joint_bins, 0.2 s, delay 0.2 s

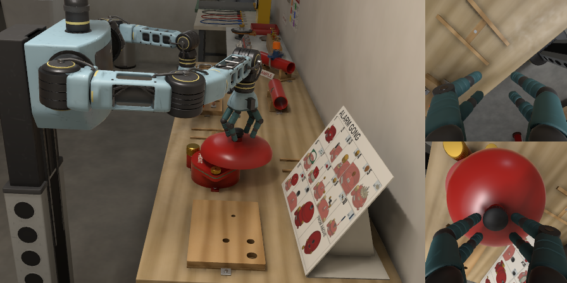R joints 86 1 -85 67 85 -93 36, 498 52 157, 0 0 -100, 87 49 0, 46, tips 19 -31 131, 19 31 131, -19 30 131, -19 -31 131. L joints 113 107 -117 129 -98 90 -112, 315 414 120, 0 0 -100, -70 -71 0, 44, tips 18 30 131, 19 -30 131, -19 -29 131, -19 30 131. Torso joints 771. Base. Camera 415 -1280 733, 0 91 -41, 100 2 4

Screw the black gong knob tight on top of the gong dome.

128 121 129 119 126 128 35 102 128 128 128 128 128 128 128 128 128 128 128 128 127 128 128 128 128 128 128 100 128 128 128 128 128 128 128 128 128 128 128 128 128 128 128 128
